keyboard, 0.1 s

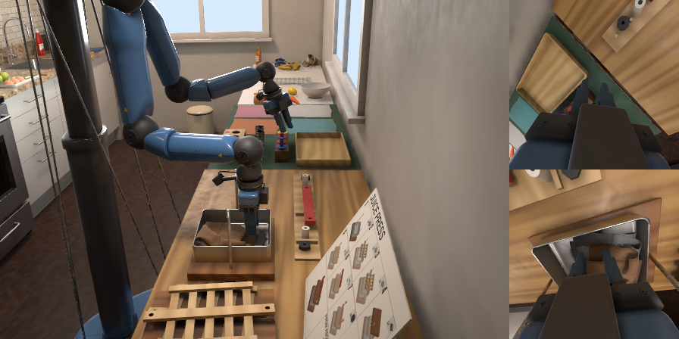R -22 624 1066, 1 100 7, -13 7 -99, 34. L 106 537 1650, 34 94 -1, -83 29 -47, 23. Base. Camera 709, -1 40 92, 100 3 0

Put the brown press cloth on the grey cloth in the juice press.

R> f4 e1 z3
